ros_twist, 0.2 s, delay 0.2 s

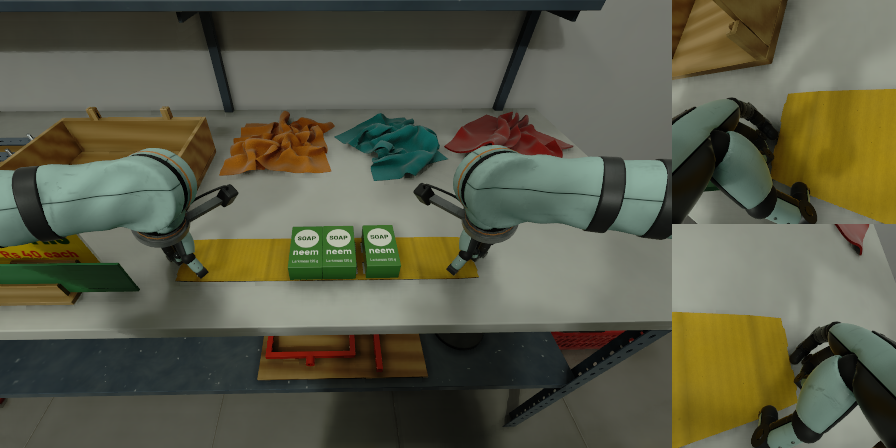R 564 -206 7, -16 18 -97, 63 -73 -24, 32, tips 13 9 91, 12 72 92, 5 36 63. L 558 230 7, -15 -19 -97, -60 -76 24, 33, tips 13 -9 91, 12 -72 92, 5 -37 63. Base. Head 0 26. Camera 256 0 404, 71 0 -70, 0 -100 0

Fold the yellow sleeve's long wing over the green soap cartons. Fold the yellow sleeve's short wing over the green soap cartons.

right_twist: {linear: {x: -0.001, y: -0.002, z: 0.002}, angular: {x: -0.01, y: 0.00, z: -0.01}}
right_gripper: {position: 0.030}
right_thumb: {thumb_x: 0.000, thumb_y: 0.000, thumb_z: 0.000}
right_index: {index_x: -0.001, index_y: -0.008, index_z: -0.003}
right_middle: {middle_x: 0.000, middle_y: 0.000, middle_z: 0.000}
left_twist: {linear: {x: 0.001, y: 0.000, z: 0.002}, angular: {x: 0.00, y: 0.00, z: 0.00}}
left_gripper: {position: 0.030}
left_thumb: {thumb_x: 0.000, thumb_y: 0.000, thumb_z: 0.000}
left_index: {index_x: 0.000, index_y: 0.006, index_z: -0.001}
left_middle: {middle_x: 0.000, middle_y: 0.000, middle_z: 0.000}
cmd_vel: {linear: {x: 0.000, y: 0.000}, angular: {z: 0.00}}
head: {pan: 0.00, tilt: 0.00}
